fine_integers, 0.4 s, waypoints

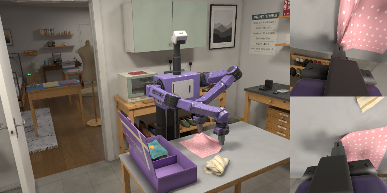R 491 60 51, 0 5 -100, 0 -100 -5, 2. L 265 61 52, 0 5 -100, 0 -100 -5, 2. Base. Camera 1524 -965 786, -87 40 -27, 43 90 -5
49133,6012,5120,-30924,68,-54,224,26537,6137,5160,-30940,66,5,209,0,0,0

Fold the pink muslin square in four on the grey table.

49646,2443,7120,-29564,61,6,0,27050,2568,7160,-29603,55,9,0,0,0,-9
